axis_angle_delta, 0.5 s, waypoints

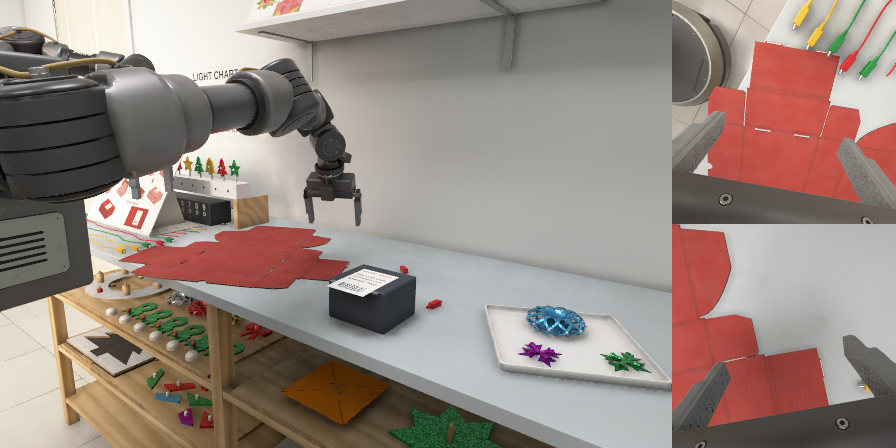R 773 -131 910, 33 10 -94, 30 -95 0, 110. L 553 275 976, 0 -3 -100, 97 24 0, 110. Base. Camera -158 -707 1149, 83 51 -22, 52 -85 1

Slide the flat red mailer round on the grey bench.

right position: 0.0 0.0 -0.1; rotation: 0.18 0.77 -0.61 0.1
left position: 4.1 0.8 -2.8; rotation: 0.03 -0.06 -1.00 37.1
base: 0.0 0.0 0.0
